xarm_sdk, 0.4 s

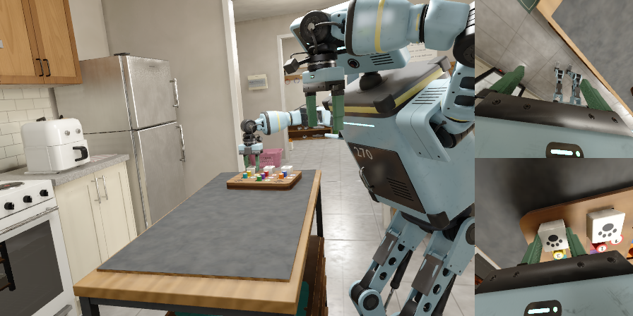R 348 -628 904, 0 0 -100, -78 62 0, 45. L 421 264 1188, 0 0 -100, 0 -100 0, 110. Base. Camera 814 999 1275, -23 -96 -18, -96 25 -10
right.set_servo_cartesian([347.9, -627.8, 904.2, -179.9, 0.1, -128.5])
right.set_gripper_position(348)
left.set_servo_cartesian([421.2, 263.8, 1187.9, 180.0, 0.0, 0.1])
left.set_gripper_position(850)
base.move(0.0, 0.0, 0.0)

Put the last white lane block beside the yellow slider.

right.set_servo_cartesian([347.9, -627.8, 903.2, -179.7, 0.1, -128.4])
right.set_gripper_position(433)
left.set_servo_cartesian([421.3, 263.7, 1187.9, 180.0, 0.0, 0.1])
base.move(0.1, 0.1, 0.0)
